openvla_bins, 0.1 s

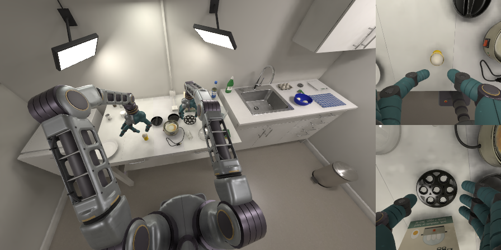R 16 -103 1306, 0 63 78, -100 -4 4, 109, tips 0 -70 232, 37 69 235, 0 67 235, -37 69 235. L -398 45 1091, 0 62 78, 99 -13 10, 44, tips 0 37 232, 37 -164 206, 0 -35 234, -37 -164 206. Camera 1041, 0 -62 -78

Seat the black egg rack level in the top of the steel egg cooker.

128 133 133 128 128 128 139 128 128 128 128 128 128 128 128 128 128 128 128 128 128 128 128 128 128 55 128 128 128 128 128 128 128 128 128 128 128 128
